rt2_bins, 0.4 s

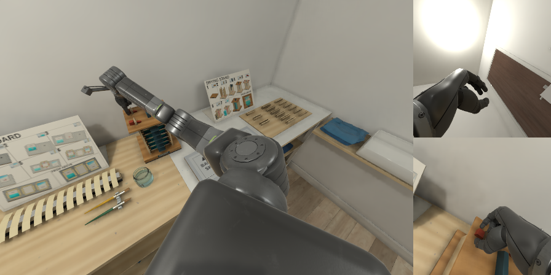R 656 -413 257, 0 0 -100, 84 -54 0, 15, tips 15 26 124, 15 69 126, 6 44 74, -10 40 66, -21 39 59. L 438 533 204, 98 18 0, -3 15 -99, 13, tips 15 -33 124, 24 -61 126, 6 -61 125, -10 -40 66, -22 -39 60. Base. Head -63 46. Camera 28 -71 667, 31 -62 -72, -89 -45 0

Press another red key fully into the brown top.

0 128 128 128 128 128 128 240 128 134 128 128 122 128 128 128 128 128 128 128 128 128 128 128 128 128 128 128 128 221 128 128 128 128 128 128 128 128 128 128 128 128 128 128 128 128 128 128 128 128
